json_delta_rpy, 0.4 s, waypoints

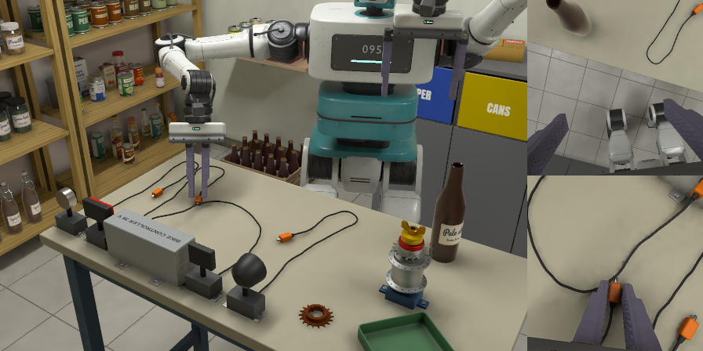R 474 -386 28, 42 6 -91, 14 -99 0, 19. L 430 97 292, 0 0 -100, 0 -100 0, 128. Base. Camera 1623 -31 735, -86 -15 -49, -16 99 -1

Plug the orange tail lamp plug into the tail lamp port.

{"right": {"position": {"x": 0.0, "y": -0.1, "z": -13.8}, "rotation": {"roll": 0.0, "pitch": 0.0, "yaw": -0.1}}, "left": {"position": {"x": 0.1, "y": 0.0, "z": -0.1}}}
